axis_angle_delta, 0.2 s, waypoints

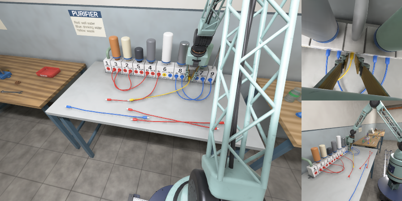R 705 -441 63, 22 -15 -96, -57 -82 0, 27. Base. Head -24 45. Camera 55 177 651, 65 -29 -70, -41 -91 0

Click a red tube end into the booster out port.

position: 0.0 0.1 0.0; rotation: -0.98 0.01 -0.19 0.1
base: 0.0 0.0 0.0
